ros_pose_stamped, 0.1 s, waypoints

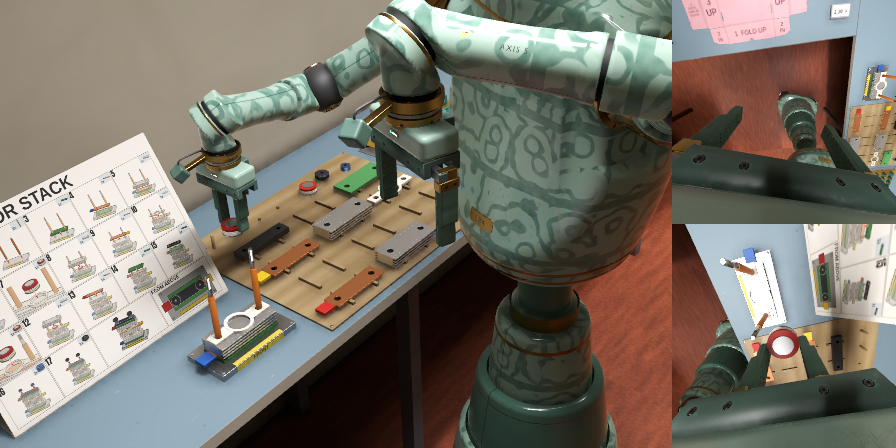R 459 -324 221, -1 0 -100, 34 -94 0, 40. L 427 254 527, 0 0 -100, 0 -100 0, 110. Base. Camera 880 987 1068, -36 -76 -54, -88 47 -8
right_pose: {position: {x: 0.4595, y: -0.3241, z: 0.2210}, orientation: {x: 0.985, y: 0.174, z: -0.004, w: 0.001}}
right_gripper: {position: 0.0404}
left_pose: {position: {x: 0.4269, y: 0.2542, z: 0.5269}, orientation: {x: -1.000, y: -0.001, z: 0.002, w: 0.000}}
left_gripper: {position: 0.1100}
base: {forward: 0.0000, left: 0.0000, turn_left: 0.000}

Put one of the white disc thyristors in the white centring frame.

right_pose: {position: {x: 0.4959, y: -0.2631, z: 0.1970}, orientation: {x: 0.984, y: 0.179, z: -0.004, w: 0.003}}
right_gripper: {position: 0.0304}
left_pose: {position: {x: 0.4266, y: 0.2545, z: 0.5259}, orientation: {x: -1.000, y: 0.000, z: 0.000, w: 0.000}}
base: {forward: 0.0002, left: 0.0001, turn_left: 0.001}
